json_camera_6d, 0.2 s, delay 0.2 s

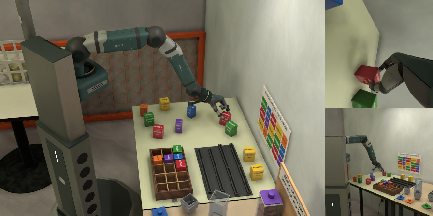R 327 33 2092, 54 84 9, 63 -47 61, 22, tips 15 20 124, 15 72 126, 7 44 68. Base. Camera 1356, -2 -80 -60
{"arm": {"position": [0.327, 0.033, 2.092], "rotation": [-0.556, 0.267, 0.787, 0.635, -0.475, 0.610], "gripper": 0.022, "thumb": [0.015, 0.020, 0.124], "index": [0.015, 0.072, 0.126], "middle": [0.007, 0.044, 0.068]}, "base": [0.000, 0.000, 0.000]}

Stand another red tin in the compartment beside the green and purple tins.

{"arm": {"position": [0.328, 0.032, 2.092], "rotation": [-0.555, -0.018, 0.831, 0.766, -0.400, 0.503], "gripper": 0.007, "thumb": [0.016, 0.025, 0.123], "index": [0.016, 0.066, 0.125], "middle": [0.007, 0.044, 0.067]}, "base": [0.000, 0.000, 0.000]}
